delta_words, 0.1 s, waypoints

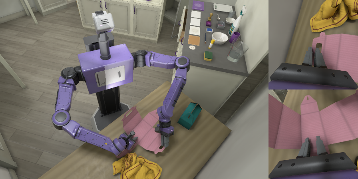R 28 1076 410, 47 70 53, 75 -1 -66, 24. L 216 1008 342, 6 76 -65, -64 53 56, 13. Base. Camera 1916, 2 80 60, 100 -3 0

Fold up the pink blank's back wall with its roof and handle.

R left 1 down 5 tipnear 1 tipleft 1 open 1 L left 15 up 25 away 13 tipnear 10 cw 4 tipright 6 close 2 B500500500
